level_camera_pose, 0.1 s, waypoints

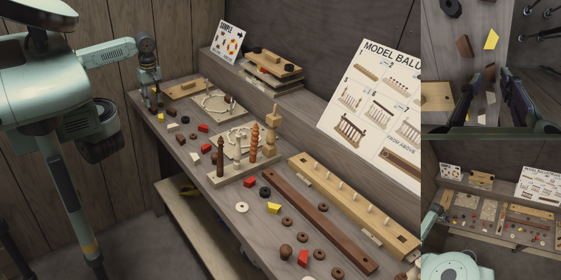R -243 699 1181, 0 100 0, -83 0 -56, 38. Base. Camera 763, 0 61 79, 100 0 0
R439675545500600500417500444038 B500500500

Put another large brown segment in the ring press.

R439677546500600500417500444038 B499500500
